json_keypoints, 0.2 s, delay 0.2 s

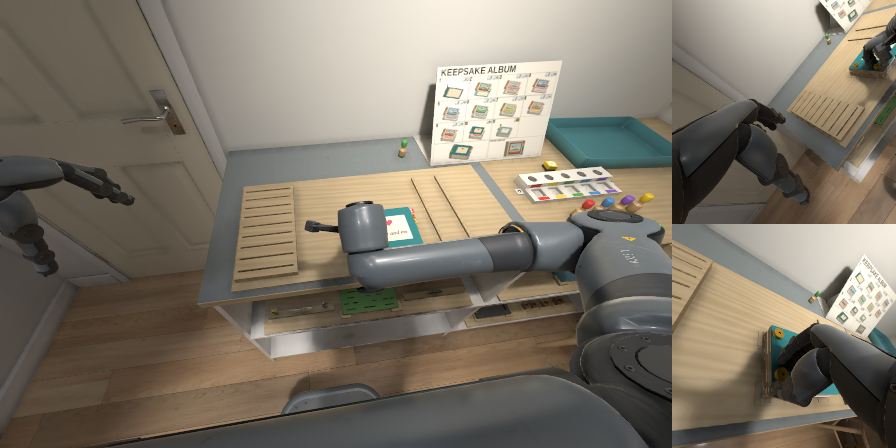R 453 -113 73, 0 1 -100, 90 -44 0, 28, tips 17 24 123, 25 69 125, 6 68 124, -13 42 60. L 372 294 307, 0 1 -100, -94 34 0, 96, tips 17 13 122, 29 -106 123, 6 -107 125, -18 -107 121. Base. Head -8 52. Camera 124 -10 574, 61 -9 -79, -14 -99 0
{"right": {"points": [453.0, -113.8, 193.3, 431.5, -102.0, 73.4, 474.4, -123.3, 73.2], "thumb": [17.0, 23.8, 123.4], "index": [25.5, 68.5, 124.6], "middle": [5.6, 68.0, 124.2], "ring": [-13.4, 41.6, 59.7]}, "left": {"points": [372.2, 293.7, 427.1, 317.8, 314.3, 307.2, 426.7, 274.4, 307.0], "thumb": [16.9, 12.7, 121.9], "index": [29.1, -106.0, 123.5], "middle": [5.6, -107.0, 124.6], "ring": [-18.0, -107.0, 121.0]}, "base": [0.0, 0.0, 0.000], "head": [-0.139, 0.906]}

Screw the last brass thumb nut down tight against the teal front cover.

{"right": {"points": [454.1, -114.6, 196.2, 431.3, -103.4, 76.4, 476.5, -123.5, 76.1], "thumb": [17.0, 25.1, 123.4], "index": [25.8, 72.3, 124.6], "middle": [5.6, 68.9, 124.3], "ring": [-13.4, 40.2, 65.6]}, "left": {"points": [372.6, 293.6, 427.0, 318.2, 314.2, 307.1, 427.1, 274.3, 306.9], "thumb": [16.8, 12.6, 122.0], "middle": [5.6, -106.9, 124.6]}}
